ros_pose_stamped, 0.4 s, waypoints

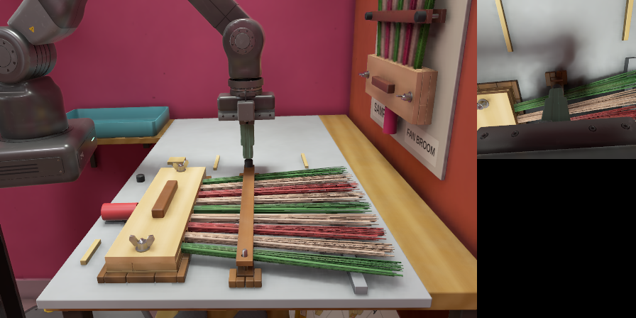R 534 -202 82, 0 0 -100, 98 -20 0, 0. Base. Camera 406 -969 349, 13 93 -34, 99 -15 -4
pose: {position: {x: 0.5344, y: -0.2022, z: 0.0821}, orientation: {x: 0.775, y: 0.632, z: -0.001, w: 0.001}}
gripper: {position: 0.0000}
base: {forward: 0.0000, left: 0.0000, turn_left: 0.000}

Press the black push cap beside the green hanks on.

pose: {position: {x: 0.5351, y: -0.2030, z: 0.0764}, orientation: {x: 0.775, y: 0.632, z: -0.001, w: 0.001}}
base: {forward: 0.0000, left: -0.0001, turn_left: 0.000}
